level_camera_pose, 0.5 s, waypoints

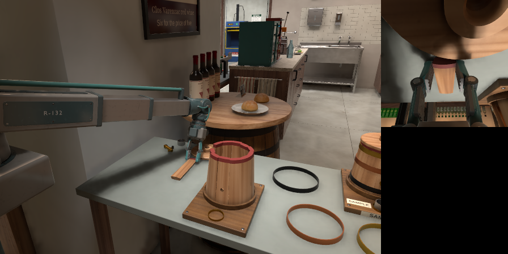R -3 534 1020, -19 91 -38, 90 0 -44, 36. Base. Camera 557, -1 36 93, 100 2 0
R499634505481591462590500456036 B500500500

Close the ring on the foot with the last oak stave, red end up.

R494609494481591462590500456034
